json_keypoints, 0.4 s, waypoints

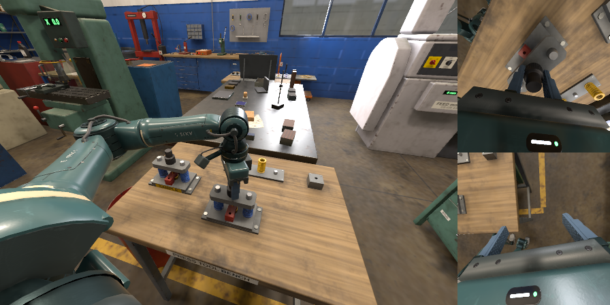R 418 -280 242, 40 17 -90, 38 -92 0, 110. L 412 209 117, 0 0 -100, 73 69 0, 35. Base. Camera 106 44 493, 71 41 -57, 50 -86 0
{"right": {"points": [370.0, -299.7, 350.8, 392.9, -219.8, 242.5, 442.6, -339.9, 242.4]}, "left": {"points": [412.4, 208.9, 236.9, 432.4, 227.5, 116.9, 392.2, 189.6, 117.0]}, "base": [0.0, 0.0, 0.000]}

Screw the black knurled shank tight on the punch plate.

{"right": {"points": [369.6, -299.6, 351.0, 392.5, -219.8, 242.7, 442.2, -339.9, 242.7]}, "left": {"points": [411.9, 209.7, 237.0, 435.9, 231.5, 116.9, 387.7, 187.4, 117.0]}, "base": [-0.1, 0.0, 0.000]}
